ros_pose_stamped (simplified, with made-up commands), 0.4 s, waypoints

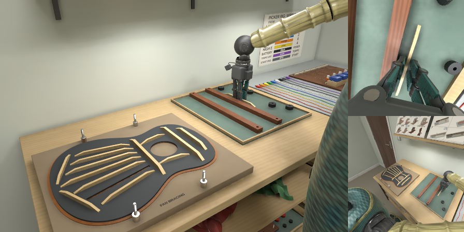R 696 -438 31, 0 0 -100, -18 -98 0, 16. Base. Camera 62 554 501, 66 -60 -45, -68 -73 -2
pose: {position: {x: 0.6956, y: -0.4376, z: 0.0314}, orientation: {x: -0.996, y: 0.088, z: 0.001, w: 0.002}}
gripper: {position: 0.0157}
base: {forward: 0.0000, left: 0.0000, turn_left: 0.000}

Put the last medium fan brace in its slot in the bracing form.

pose: {position: {x: 0.6949, y: -0.4375, z: 0.0302}, orientation: {x: -0.996, y: 0.088, z: 0.002, w: -0.002}}
gripper: {position: 0.0000}
base: {forward: 0.0000, left: 0.0001, turn_left: 0.000}
